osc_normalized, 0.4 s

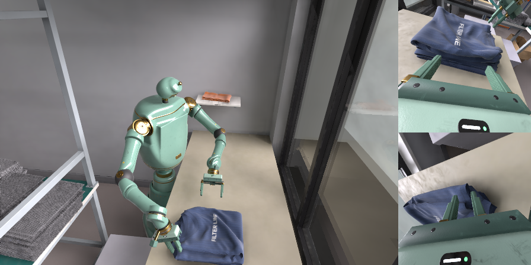R 563 -530 900, 37 10 -92, -84 -38 -38, 29. L 516 -151 920, 43 -81 -41, -88 -47 0, 105. Base. Camera 1044 -1052 1877, -50 73 -47, 82 57 1

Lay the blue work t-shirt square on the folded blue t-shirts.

[0.048, 0.024, -0.005, -0.161, 0.312, -0.010, 0.47, 0.000, 0.000, 0.000, 0.000, 0.000, 0.000, -0.90, 0.000, 0.000, 0.000]
